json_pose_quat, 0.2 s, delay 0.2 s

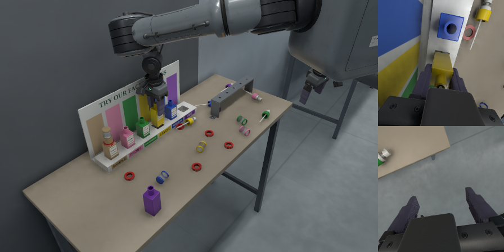R 299 -238 933, 19 -6 -98, 25 -96 11, 94. L 465 395 926, 1 0 -100, -89 -46 -1, 37. Base. Camera -517 669 1611, 73 -31 -60, -39 -92 0
{"right": {"position": [0.299, -0.238, 0.933], "rotation": [0.043, 0.986, 0.133, 0.091], "gripper": 0.094}, "left": {"position": [0.465, 0.395, 0.926], "rotation": [0.001, -0.853, 0.521, -0.004], "gripper": 0.037}, "base": [0.000, 0.000, 0.000]}

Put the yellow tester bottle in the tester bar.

{"left": {"position": [0.466, 0.396, 0.922], "rotation": [-0.003, -0.854, 0.521, -0.005], "gripper": 0.024}}
